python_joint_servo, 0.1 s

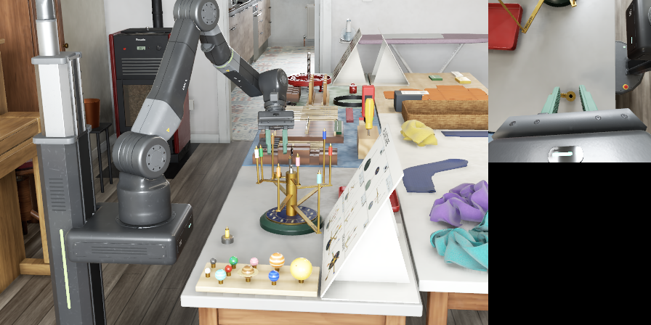R joints -57 40 85 -19 79 -33, 406 293 871, 7 -50 -86, -99 -14 1, 37. Torso joints 354. Camera 566 -1750 1435, -12 95 -28, 99 12 -2
arm.servo_j([-1.003, 0.703, 1.483, -0.339, 1.387, -0.575])
arm.gripper.move(0.037)
torso.move(0.354)

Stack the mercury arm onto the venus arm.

arm.servo_j([-1.017, 0.756, 1.497, -0.343, 1.316, -0.560])
